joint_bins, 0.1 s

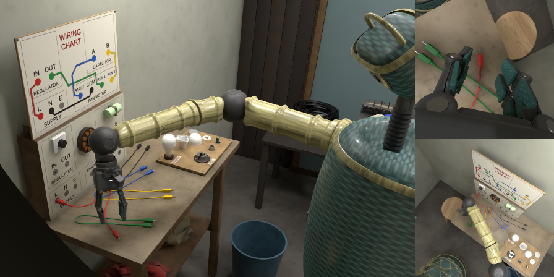R joints 90 10 89 79 105 84 -76, 743 203 84, -21 17 -96, 59 81 1, 50. Torso joints 570. Camera 15 937 907, 43 -77 -48, -86 -51 5

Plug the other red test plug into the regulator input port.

127 127 125 129 125 129 116 114 128
